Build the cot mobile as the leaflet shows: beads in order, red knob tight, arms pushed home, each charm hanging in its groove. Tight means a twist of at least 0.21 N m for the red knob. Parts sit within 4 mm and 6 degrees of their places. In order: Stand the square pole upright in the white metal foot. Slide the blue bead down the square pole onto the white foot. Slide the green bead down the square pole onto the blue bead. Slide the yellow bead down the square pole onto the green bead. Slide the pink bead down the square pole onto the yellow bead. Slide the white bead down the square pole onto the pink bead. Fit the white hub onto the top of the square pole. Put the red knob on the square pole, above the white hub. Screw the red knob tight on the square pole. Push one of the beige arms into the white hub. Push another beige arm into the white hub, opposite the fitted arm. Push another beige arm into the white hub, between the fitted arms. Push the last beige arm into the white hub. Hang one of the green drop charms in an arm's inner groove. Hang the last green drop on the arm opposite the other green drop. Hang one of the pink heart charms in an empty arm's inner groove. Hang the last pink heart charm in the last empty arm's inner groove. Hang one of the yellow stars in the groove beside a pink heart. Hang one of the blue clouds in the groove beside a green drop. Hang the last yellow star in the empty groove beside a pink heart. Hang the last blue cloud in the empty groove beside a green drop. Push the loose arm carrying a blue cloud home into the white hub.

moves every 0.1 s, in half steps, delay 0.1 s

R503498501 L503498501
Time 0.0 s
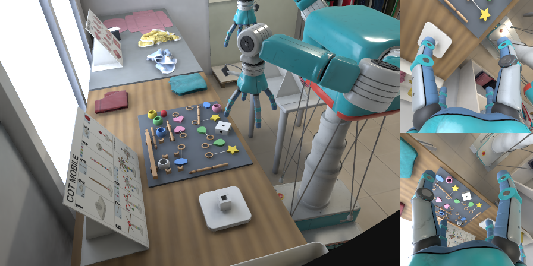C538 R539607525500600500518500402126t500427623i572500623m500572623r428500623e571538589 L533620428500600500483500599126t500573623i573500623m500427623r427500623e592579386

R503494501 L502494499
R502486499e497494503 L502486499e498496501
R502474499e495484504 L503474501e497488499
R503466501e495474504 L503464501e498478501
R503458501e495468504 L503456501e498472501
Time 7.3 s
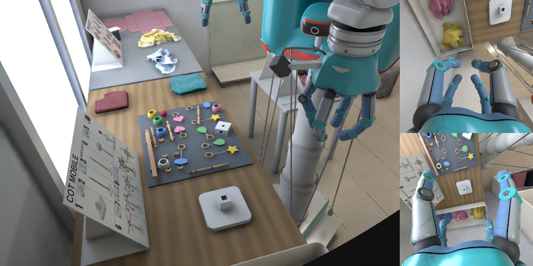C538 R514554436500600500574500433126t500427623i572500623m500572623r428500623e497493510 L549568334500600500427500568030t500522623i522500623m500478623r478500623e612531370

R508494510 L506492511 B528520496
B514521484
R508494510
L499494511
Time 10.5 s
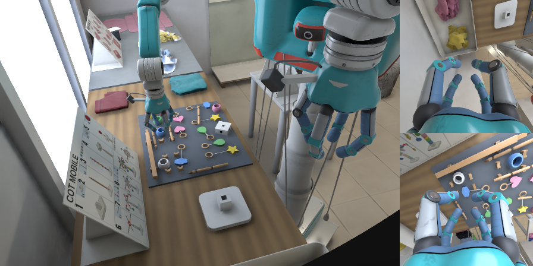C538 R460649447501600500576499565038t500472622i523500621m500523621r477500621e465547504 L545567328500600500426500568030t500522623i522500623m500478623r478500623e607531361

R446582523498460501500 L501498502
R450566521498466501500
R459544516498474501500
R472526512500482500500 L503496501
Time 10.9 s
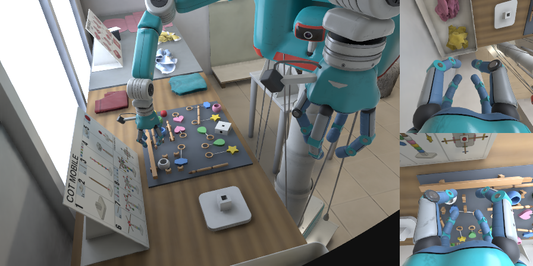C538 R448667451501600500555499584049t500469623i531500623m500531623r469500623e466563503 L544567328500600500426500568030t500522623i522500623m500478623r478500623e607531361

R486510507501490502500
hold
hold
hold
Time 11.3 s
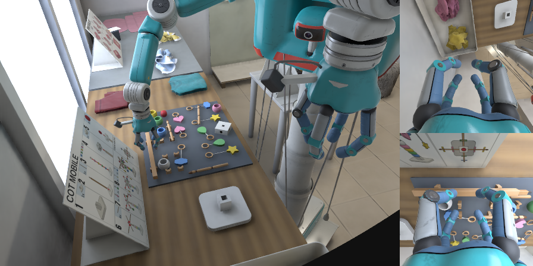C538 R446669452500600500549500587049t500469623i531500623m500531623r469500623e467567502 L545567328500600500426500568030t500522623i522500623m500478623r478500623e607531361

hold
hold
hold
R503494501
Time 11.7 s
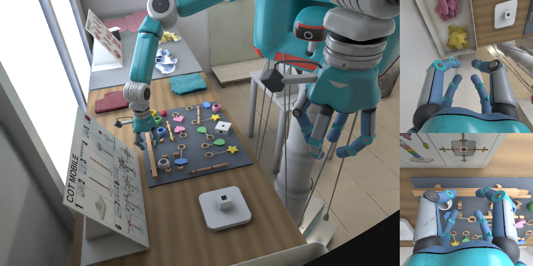C538 R446669452500600500549500587049t500469623i531500623m500531623r469500623e467567502 L545567328500600500426500568030t500522623i522500623m500478623r478500623e607531361

hold
hold
hold
R503516501
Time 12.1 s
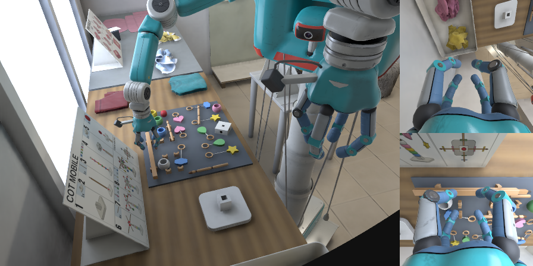C538 R446669452500600500549500587049t500469623i531500623m500531623r469500623e467567503 L545567328500600500426500568030t500522623i522500623m500478623r478500623e607531361

R502534499499500498500
R503546501
R503548501
R503542501
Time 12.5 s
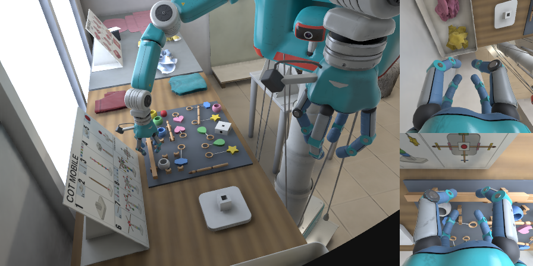C538 R446677452501600500549499587049t500469623i531500623m500531623r469500623e469573501 L545567328500600500426500568030t500522623i522500623m500478623r478500623e607531361

R503530501
R501514502
hold
hold
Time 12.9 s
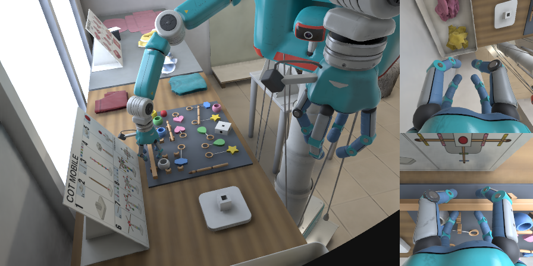C538 R446683452501600500549499587049t500469623i531500623m500531623r469500623e473580498 L545567328500600500426500568030t500522623i522500623m500478623r478500623e607531361

hold
Rt500508500i492500500m500492500r508500500
Rt500511500i488500500m500488500r512500500
Rt500511500i488500500m500488500r512500500
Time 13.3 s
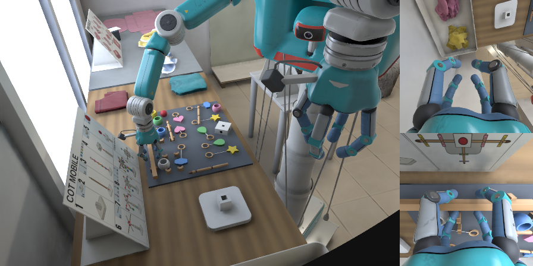C538 R446683452501600500549499587043t500472623i528500623m500529623r472500623e473580498 L545567328500600500426500568030t500522623i522500623m500478623r478500623e607531361

Rt500512500i488500500m500488500r512500500
Rt500504500i496500499m500496499r504500499
Rt500505497i491500495m500491495r509500495
Rt500510493i484500490m500483490r517500490
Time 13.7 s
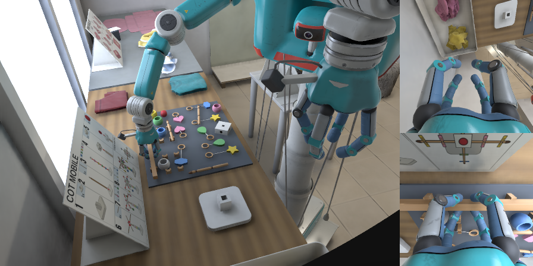C538 R446683452501600500549499587025t500482624i519500624m500519624r481500624e473580498 L545567328500600500426500568030t500522623i522500623m500478623r478500623e607531361

Rt500514492i479500488m500478488r522500488
Rm500480489r520500489
Ri481500490m500481490r519500490
hold
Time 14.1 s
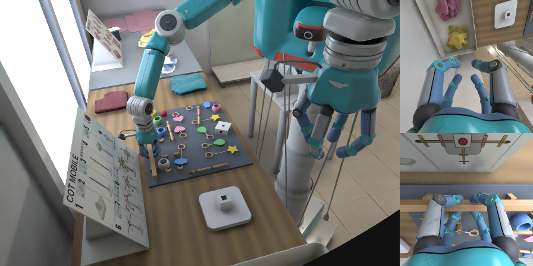C538 R446683452501600500549499587020t500483622i517500622m500517622r483500622e473580498 L545567328500600500426500568030t500522623i522500623m500478623r478500623e607531361

hold
R503478501
R502454499499502498500
R507430496495510498500
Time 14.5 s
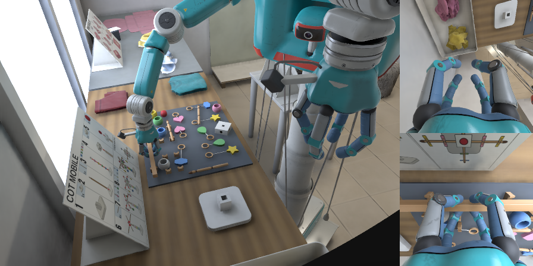C538 R446680452501600500549500587020t500483622i517500622m500517622r483500622e472578499 L545567328500600500426500568030t500522623i522500623m500478623r478500623e607531361

R516418490492522494500
R525426481486536490500
R533442474478548486500
R538454470475554483500
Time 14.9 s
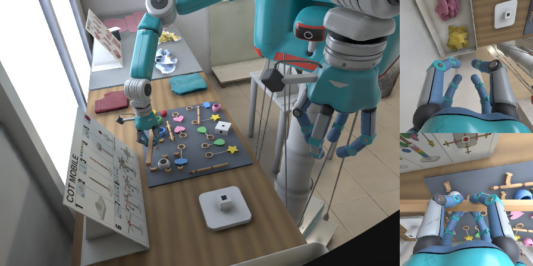C538 R450665448506599490566503575020t500483622i517500622m500517622r483500622e466565505 L545567328500600500426500568030t500522623i522500623m500478623r478500623e607531361

R540458467476558481500
R541462467478558478500e493476517
R543462466476558474500
R543462466477558470500
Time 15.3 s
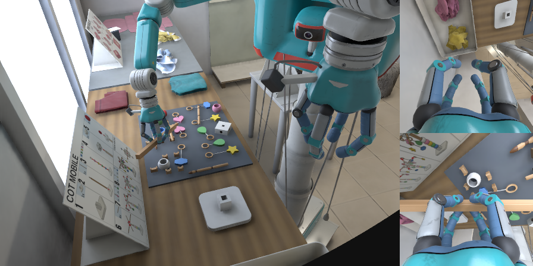C538 R459656440512594469592501539020t500483622i517500622m500517622r483500622e464559511 L545567328500600500426500568030t500522623i522500623m500478623r478500623e607531361

R543464466480558467500
R542464469481554464500
R544464468481552462500
R541464467481550458500
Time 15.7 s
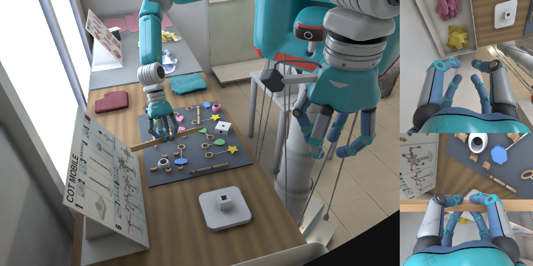C538 R468648432517584449598479498020t500483622i517500622m500517622r483500622e463556515 L545567328500600500426500568030t500522623i522500623m500478623r478500623e607531361

R543464466481548456500
R543470466482546453500
R545474464483542451500
R548482462484540448500
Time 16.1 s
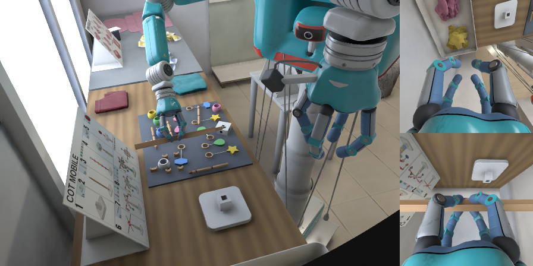C538 R477641424522569431578445470020t500483622i517500622m500517622r483500622e463558517 L545567328500600500426500568030t500522623i522500623m500478623r478500623e607531361

R548490460486538446500
R550496460485534444500
R550500460486532441500
R552502459486528439500
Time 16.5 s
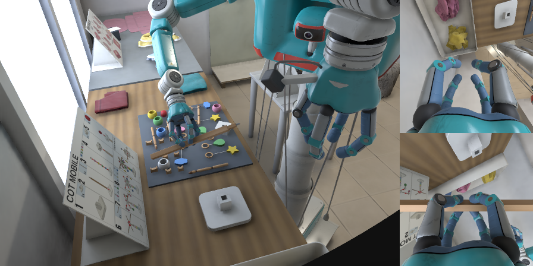C538 R488640414526550418538416461020t500483622i517500622m500517622r483500622e466573520 L545567328500600500426500568030t500522623i522500623m500478623r478500623e607531361

R551500457486524439500
R550500460487520439500
R552500459489518436500
R552502459488518434500
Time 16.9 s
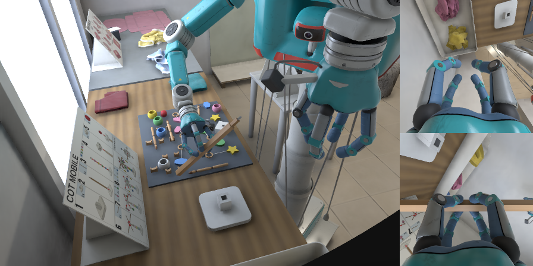C538 R498640404530529409488406467020t500483622i517500622m500517622r483500622e477596521 L545567328500600500426500568030t500522623i522500623m500478623r478500623e607531361

R552500459487516437500
R547498465489512443500
R540498469489510451500t500513493i482499491r518499490
R530498477491508463500
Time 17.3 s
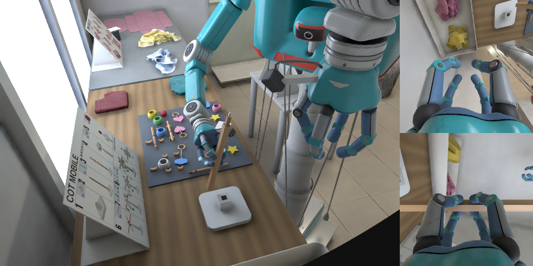C538 R508640396528507404444420478020t500483622i517500622m500517622r483500622e494614517 L545567328500600500426500568030t500522623i522500623m500478623r478500623e607531361

R522498484496504476500e544526485
R513498494498502488500e525512492
Re509504497
hold
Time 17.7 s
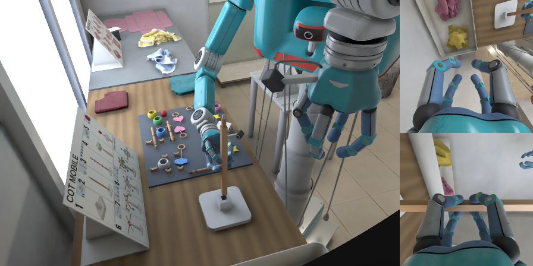C538 R512640393525499403431430483020t500483622i517500622m500517622r483500622e504620514 L545567328500600500426500568030t500522623i522500623m500478623r478500623e607531361

hold
R500506500500502500500
R500516500
R501518502
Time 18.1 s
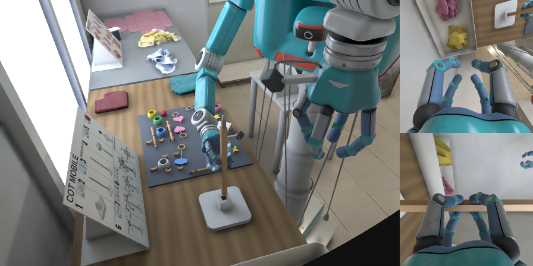C538 R512641393525499403431430483020t500483622i517500622m500517622r483500622e505620514 L545567328500600500426500568030t500522623i522500623m500478623r478500623e607531361

R503516501
R503518501
R501524502
R501530502
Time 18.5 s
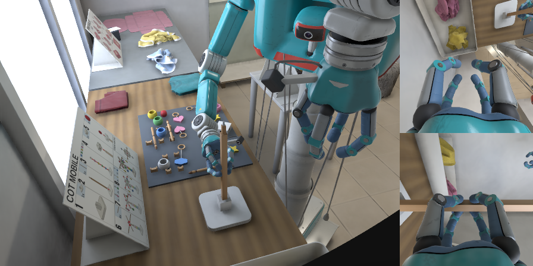C538 R512646393525499403431430483020t500483622i517500622m500517622r483500622e507621512 L545567328500600500426500568030t500522623i522500623m500478623r478500623e607531361

R501534502
R503528501
R503518501
R501508502i482499490r518499490
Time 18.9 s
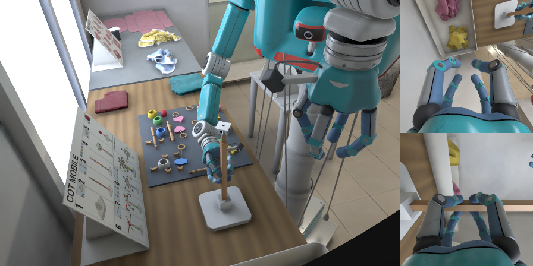C538 R512653392524499403431430483020t500483622i517500622m500517622r483500622e511622509 L545567328500600500426500568030t500522623i522500623m500478623r478500623e607531361

R501500502i482499490r518499490
Ri482499490r518499490
Ri482499490r518499490
Rt500510495i486499493m500486493r514499493
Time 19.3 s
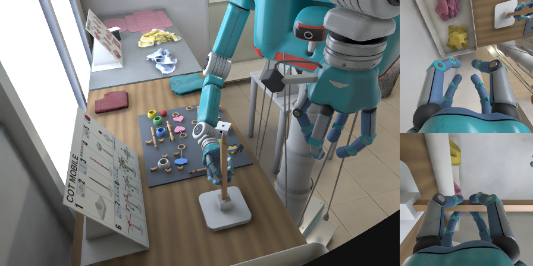C538 R512654393524499403431430483020t500483622i517500622m500517622r483500622e512623509 L545567328500600500426500568030t500522623i522500623m500478623r478500623e607531361

Rt500503498i495500498m500495498r505500498
Rt500499500i501500500m500501500r499500500
Rt500498500i502500500m500502500r498500500
Rt500497500i503500500m500503500r497500500
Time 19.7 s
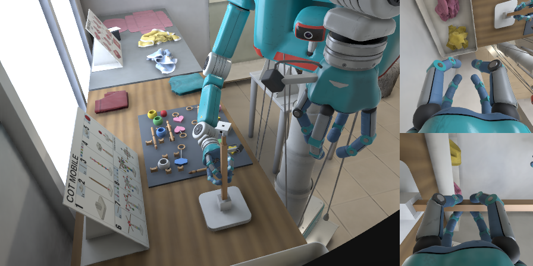C538 R512654393524499403431430483024t500482622i518500622m500519622r481500622e512622509 L545567328500600500426500568030t500522623i522500623m500478623r478500623e607531361

Rt500496500i504500500m500504500r496500500
Rt500486500i514500500m500513500r487500500
Rt500488501i514500501m500513501r487500501
Ri510500501m500510501r490500501
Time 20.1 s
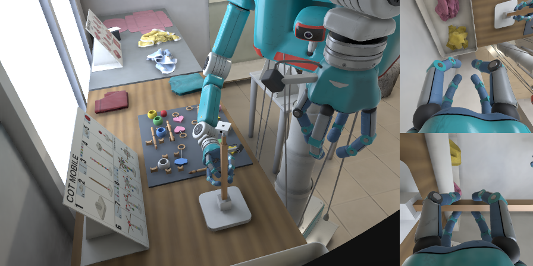C538 R512654393524499403431430483040t500473622i526500622m500526622r474500622e512622509 L545567328500600500426500568030t500522623i522500623m500478623r478500623e607531361

hold
hold
hold
R499498504
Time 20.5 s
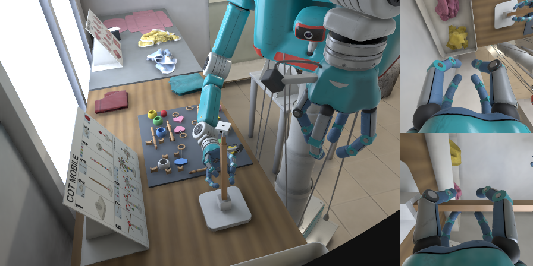C538 R512654393524499403431430483052t500467623i533500623m500533623r467500623e512622509 L545567328500600500426500568030t500522623i522500623m500478623r478500623e607531361

R496498518
R490498539
R480496566
R468496585501500502500
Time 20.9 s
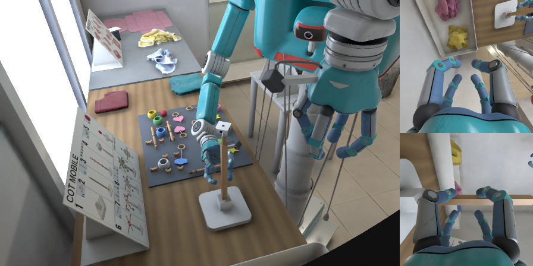C538 R510654398524499403431430483052t500467623i533500623m500533623r467500623e511623513 L545567328500600500426500568030t500522623i522500623m500478623r478500623e607531361

R450498593504500507500
R433500595507498514500
R427504597512498521500
R431506600516496528500e456460581
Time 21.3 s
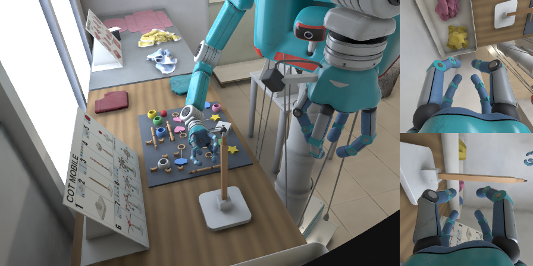C538 R498655419525506403437425479052t500467623i533500623m500533623r467500623e503620531 L545567328500600500426500568030t500522623i522500623m500478623r478500623e607531361

R433506599519494538500
R433506599524490545500
R436504596528484550500
R436504592531482553500
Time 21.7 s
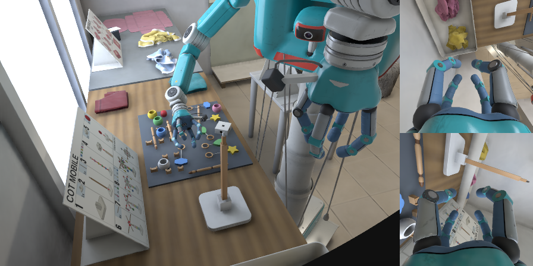C538 R483657441525530408463415463052t500467623i533500623m500533623r467500623e492608549 L545567328500600500426500568030t500522623i522500623m500478623r478500623e607531361

R442504583533478554500
R447504575535472552500
R452504569534468550500
R455504566535466547500
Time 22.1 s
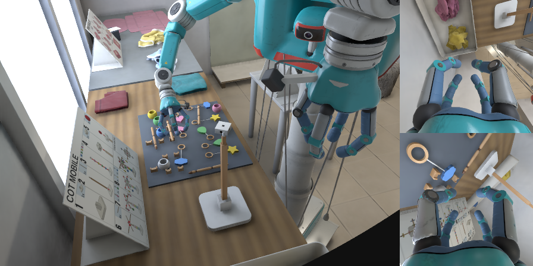C538 R470660459522561424507421439052t500467623i533500623m500533623r467500623e479587556 L545567328500600500426500568030t500522623i522500623m500478623r478500623e607531361

R458502561536462543500
R459500559537460540500e474440479
R462502555538458538500e480454477
R465506552538458538500
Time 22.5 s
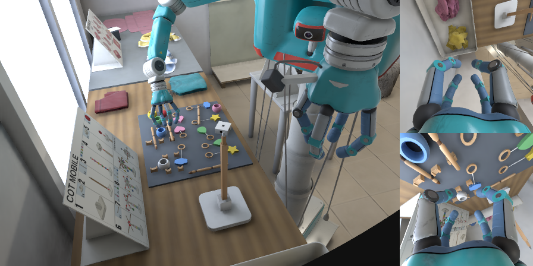C538 R461662473517585450549449429052t500467623i533500623m500533623r467500623e471570553 L545567328500600500426500568030t500522623i522500623m500478623r478500623e607531361

R466514548539456533500
R470520542539454529500 L501496502
R476524534538456523500
R481524525535462516500
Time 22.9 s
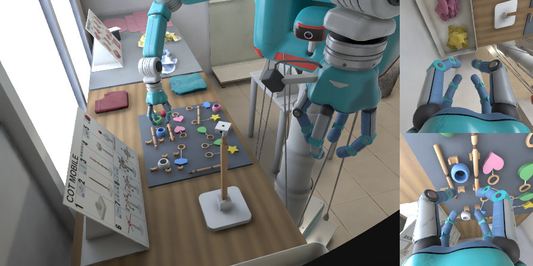C538 R454666484506598481580484442052t500467623i533500623m500533623r467500623e468565547 L545567328500600500426500568030t500522623i522500623m500478623r478500623e607531361

R488518519527472510500
R494512513517480507500
R498504505508490504500
hold
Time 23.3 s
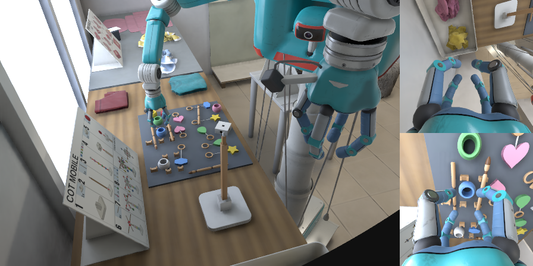C538 R451670487501600499590499457052t500467623i533500623m500533623r467500623e466567540 L545567328500600500426500568030t500522623i522500623m500478623r478500623e607531361

hold
hold
hold
hold
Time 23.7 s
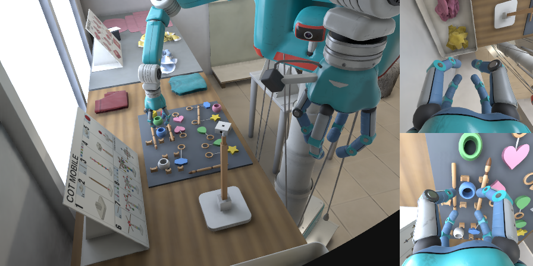C538 R451670487501600499590499457052t500467623i533500623m500533623r467500623e466568539 L545567328500600500426500568030t500522623i522500623m500478623r478500623e607531361

R503498503
hold
hold
R501498502
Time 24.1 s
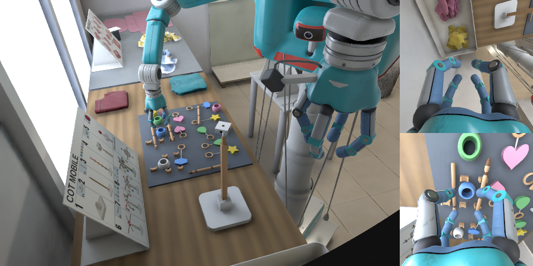C538 R451670487501600499590499457052t500467623i533500623m500533623r467500623e466568540 L545567328500600500426500568030t500522623i522500623m500478623r478500623e607531361

hold
R501500502
R501514502
R501532502
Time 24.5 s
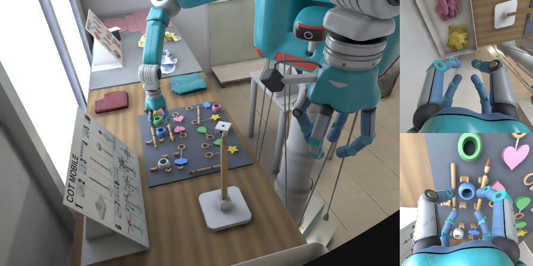C538 R451671488501600499590499457052t500467623i533500623m500533623r467500623e466568539 L545567328500600500426500568030t500522623i522500623m500478623r478500623e607531361

R502544499
R500548500499500503500
R501542502
R501528502
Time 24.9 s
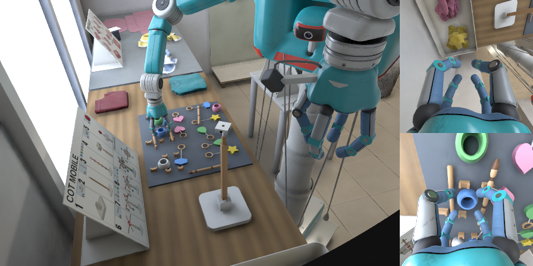C538 R451681488500600499590499457052t500467623i533500623m500533623r467500623e467574536 L545567328500600500426500568030t500522623i522500623m500478623r478500623e607531361

R503514501
hold
Ri501500500
Rm500501500
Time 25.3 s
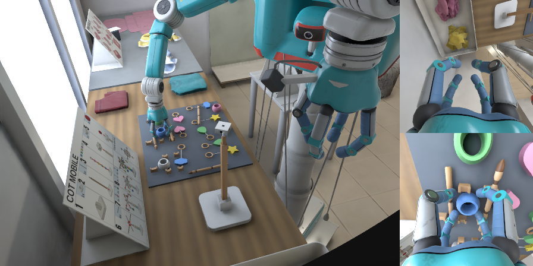C538 R451684488500600499590499457052t500467623i532500623m500532623r467500623e468577535 L545567328500600500426500568030t500522623i522500623m500478623r478500623e607531361

Rt500504500i496500500m500496500r504500500
Rt500511500i490500500m500489500r511500500
Rt500503499i495500499m500495499r506500499
Rt500507498i489500497m500489497r511500497
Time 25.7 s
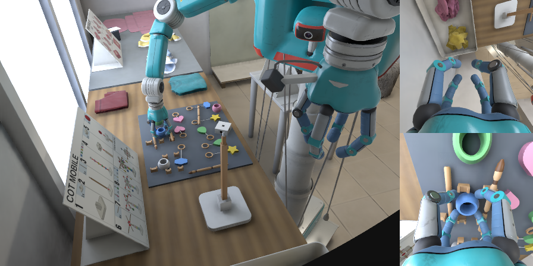C538 R451684488500600499590499457040t500473623i527500623m500527623r473500623e468578535 L545567328500600500426500568030t500522623i522500623m500478623r478500623e607531361

Rt500507497i488500496m500488496r511500496
Rt500508498i487500496m500488496r512500496
Rt500508498m500488496r512500496
hold
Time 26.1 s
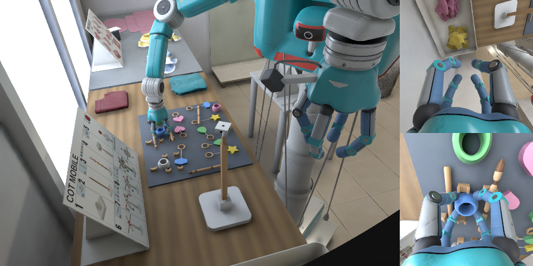C538 R451684488500600499590499457037t500475622i525500622m500525622r475500622e468578535 L545567328500600500426500568030t500522623i522500623m500478623r478500623e607531361

hold
Rt500506498i490500497m500490497r510500497
Rt500504498i492500497m500492497r508500497
hold
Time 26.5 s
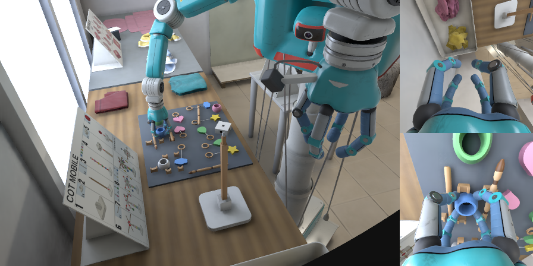C538 R451684488500600499590500457037t500475623i525500623m500525623r475500623e468578535 L545567328500600500426500568030t500522623i522500623m500478623r478500623e607531361

hold
R501480502t500505498i491500497
R500460500t500506498i489500496m500490496r510500496
R504440494500498500500t500507498i488500496m500489496r511500496
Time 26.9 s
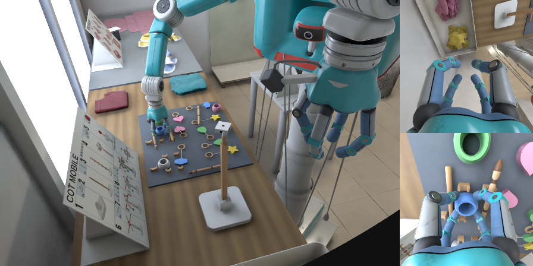C538 R451682488500600499590500457037t500475622i525500623m500525622r475500622e468577536 L545567328500600500426500568030t500522623i522500623m500478623r478500623e607531361

R513432487502496499500t500508498m500488496r512500496e488452508
R522430467500490500500
R535434448500484500500
R544430436500480500500t500504498i492500497m500492497r508500497
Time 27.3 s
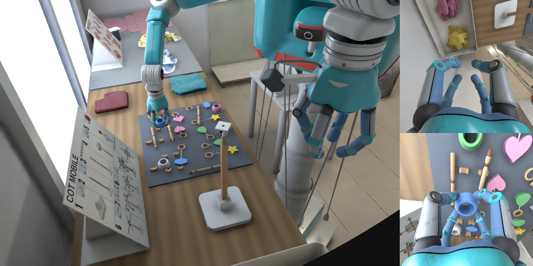C538 R454668482500600499593500462036t500475623i525500623m500525622r475500623e466567537 L545567328500600500426500568030t500522623i522500623m500478623r478500623e607531362

R549426428499476498500
R551426426499476498500
R551424426500476500500
R549424428500476500500t500506498i490500497m500491497r509500497
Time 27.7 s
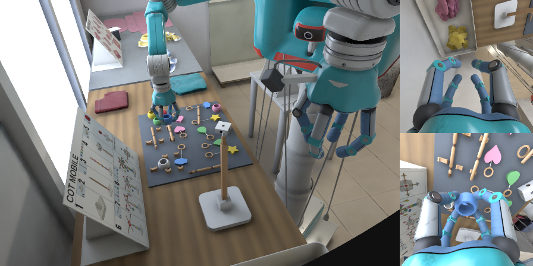C538 R464652466500600499598500479037t500474622i525500623m500525622r475500623e464562531 L545567328500600500426500568030t500522623i522500623m500478623r478500623e607531362

R549424428502476499500t500507498i489500496m500490496r510500496e496476444
R549424428502476499500t500508497i487500495m500488495r512500495e498470437
R549424426500476500500
R549426426500476500500m500488496r512500496
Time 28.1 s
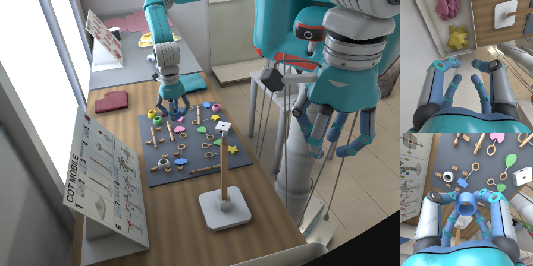C538 R475635450500600500600500498036t500475622i525500622m500525622r475500622e463556519 L545567328500600500426500568030t500522623i522500623m500478623r478500623e607531361

R549424426500478500500
R549424428500478500500
R549424428500476500500
R549424428500476500500
